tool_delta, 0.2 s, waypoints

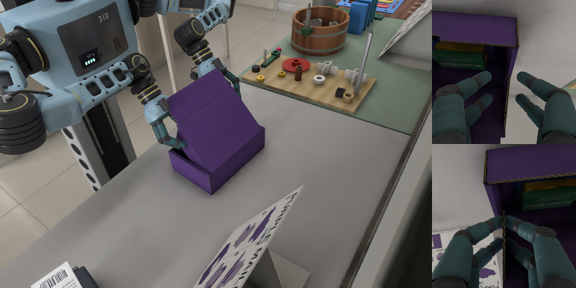R -135 562 629, 48 77 -42, 71 -7 70, 0, tips 18 -7 130, 19 6 130, -19 6 130, -19 -7 130. L -10 556 793, 44 80 -41, 64 5 77, 34, tips 19 25 131, 19 -25 131, -19 -24 131, -19 26 131. Base. Camera 1486, -6 67 74, 100 8 0

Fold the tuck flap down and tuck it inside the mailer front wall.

R502499502500502500500t500519490i500473483m500471481r500528481 L515502474498514504499t500501500i500500500m500500500r500500500
